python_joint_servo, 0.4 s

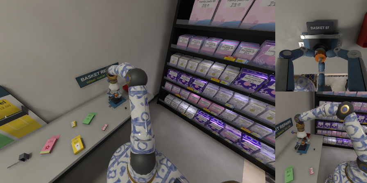R joints 44 38 34 81 -22 67 114, 551 -196 82, 1 0 -100, -51 -86 0, 32, tips 0 -26 132, 20 12 132, -19 13 133. Torso joints 478. Base. Camera -1 91 651, 53 -53 -66, -71 -71 0
arm.servo_j([0.763, 0.665, 0.601, 1.416, -0.390, 1.173, 1.990])
arm.gripper.move(0.032)
arm.move_thumb(0.000, -0.026, 0.132)
arm.move_index(0.020, 0.012, 0.132)
arm.move_middle(-0.019, 0.013, 0.133)
torso.move(0.478)
base.move(0.000, 0.000, 0.000)

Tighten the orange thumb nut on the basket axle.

arm.servo_j([0.879, 0.733, 0.813, 1.413, -0.547, 1.219, 1.150])
arm.gripper.move(0.036)
arm.move_thumb(0.000, -0.027, 0.132)
arm.move_index(0.023, 0.013, 0.132)
arm.move_middle(-0.022, 0.014, 0.133)
